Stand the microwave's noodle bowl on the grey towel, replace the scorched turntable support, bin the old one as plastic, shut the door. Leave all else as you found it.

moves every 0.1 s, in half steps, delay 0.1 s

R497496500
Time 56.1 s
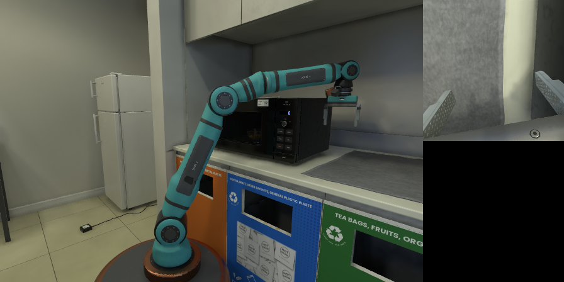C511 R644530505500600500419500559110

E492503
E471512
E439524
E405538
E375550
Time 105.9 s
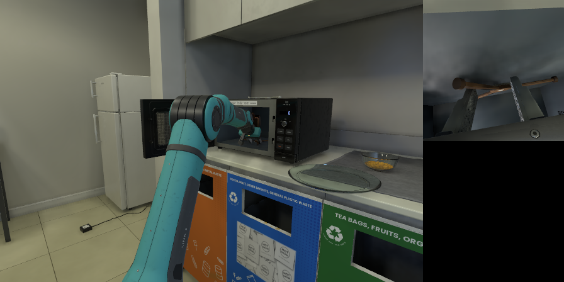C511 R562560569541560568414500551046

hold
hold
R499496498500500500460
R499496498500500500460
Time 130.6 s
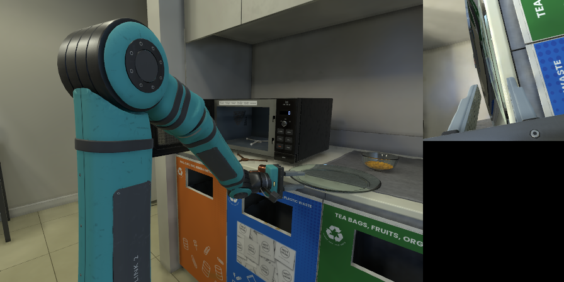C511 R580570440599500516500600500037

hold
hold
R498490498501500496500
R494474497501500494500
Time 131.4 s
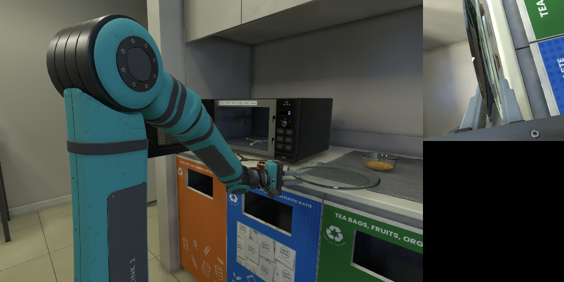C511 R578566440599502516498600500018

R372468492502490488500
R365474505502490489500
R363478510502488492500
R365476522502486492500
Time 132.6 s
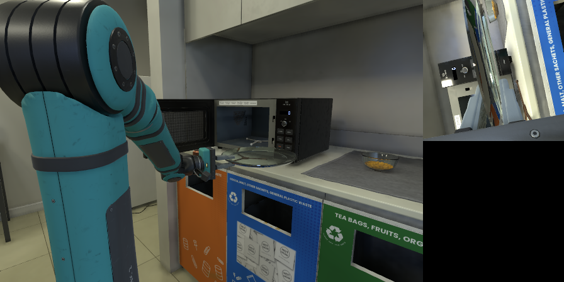C511 R519556460592500539500600500018

R411478611504480494500
R435478626504478494500
R445478630504478493500
R481482639503478493500
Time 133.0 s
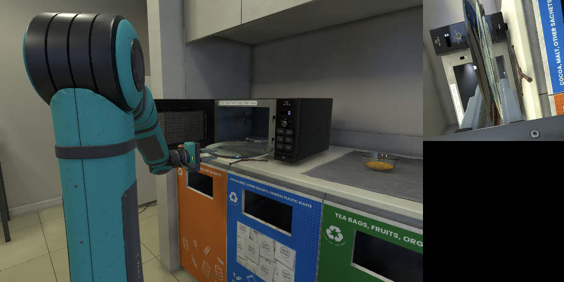C511 R503554478587500550500600500018

R493484639504478493500
R508486639505478493500
R535486632504480494500
R542488622504482495500
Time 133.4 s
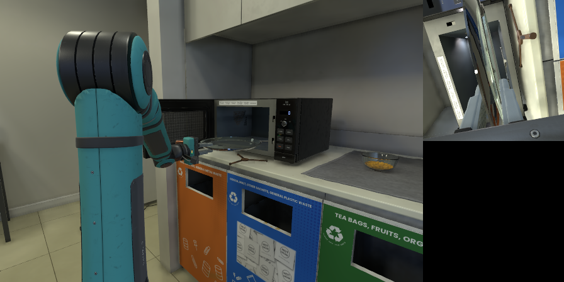C511 R500552501579500561500600500018

R545490605504486494500
R535490579504490494500
R527490554505494494500
R514492529
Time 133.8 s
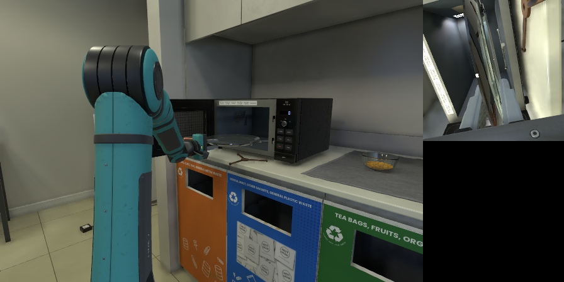C511 R507551520573500569501600499018

R507490513
hold
R504492499506500493500
R504494498508500494500
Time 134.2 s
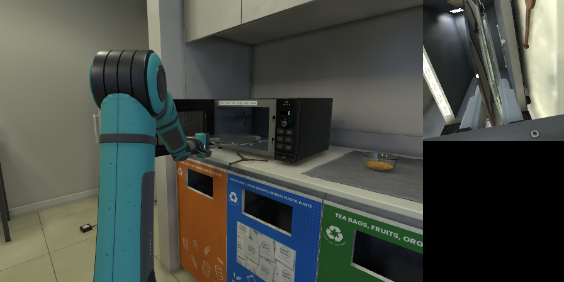C511 R508551524572500570500600500018

R504494497509500492500
R501494498
hold
hold
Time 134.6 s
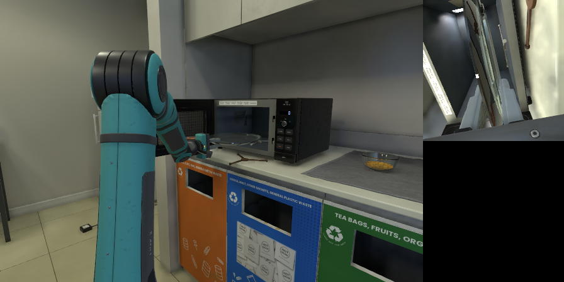C511 R509551524572498570502600501018

R515492510
R533492527506500494500
R556494552
R575494570
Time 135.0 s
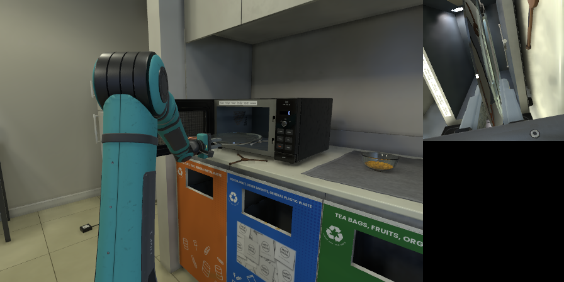C511 R511551527571498570502600501018

R588494582
R597496590
R600496592
R602494594
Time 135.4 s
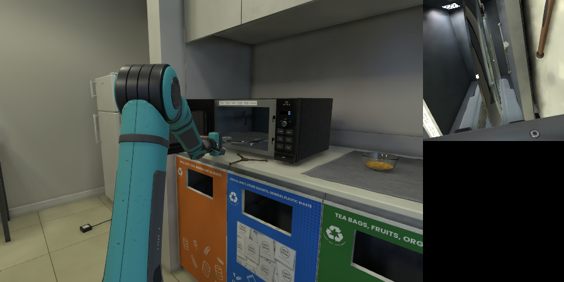C511 R525552541571498570502600502018

R602494593
R597494590
R583496576504502498500
R564498560501502498500
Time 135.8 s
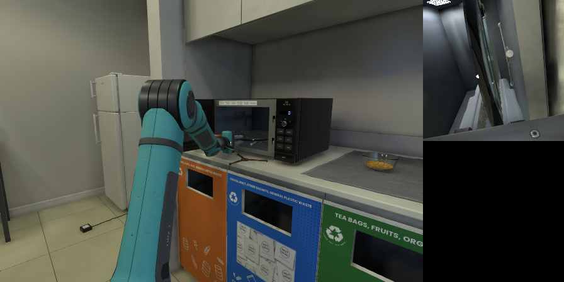C511 R542553557571498570502600501018

R539498534499500502500
R519500516498500501500
R505500502497500503500
R499500499497500503500
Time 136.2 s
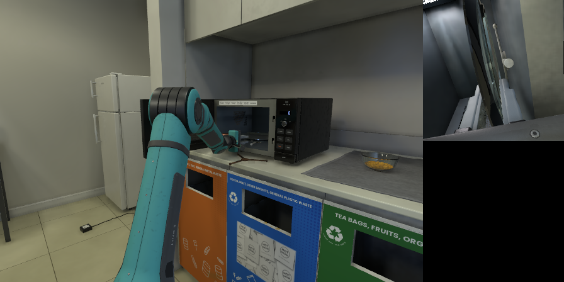C511 R549554563571503570498600498018

R497498497496500504500
R499496496494500506500
R497494494496502507500
R497498494494500508500
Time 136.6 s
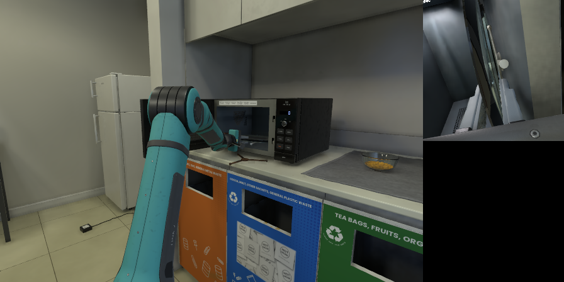C511 R549555563571510570493599492018

hold
hold
R497494497
hold
